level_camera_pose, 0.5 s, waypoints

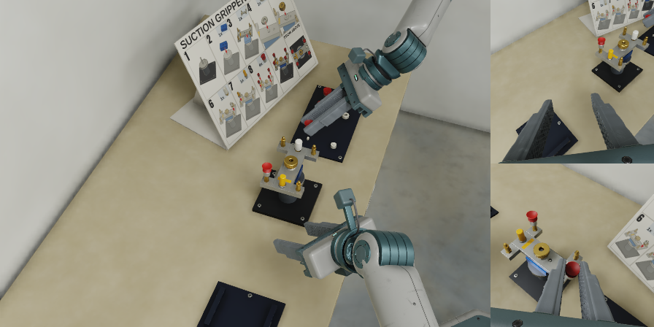R 148 1024 1032, -70 71 -11, -16 0 99, 20. L 97 970 689, -41 68 60, 83 0 56, 58. Base. Camera 2062, 0 75 67, 100 -1 0
R537756508430571489484500599020 L524742422459568560583500556058 B500500500

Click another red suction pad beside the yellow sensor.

R531757478433571478469500595000
